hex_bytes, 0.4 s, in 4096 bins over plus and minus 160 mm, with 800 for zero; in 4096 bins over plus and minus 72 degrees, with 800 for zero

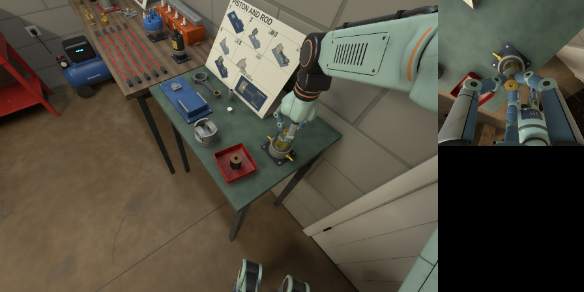R 208 469 366, 0 100 0, 67 0 -74, 19, tips 0 -17 146, 17 6 146, -13 11 146. Base. Camera 580, 0 83 56, 100 0 0

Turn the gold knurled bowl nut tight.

8017FA7CC800800800DC78006E688C9788778DC6D99178DF800800800
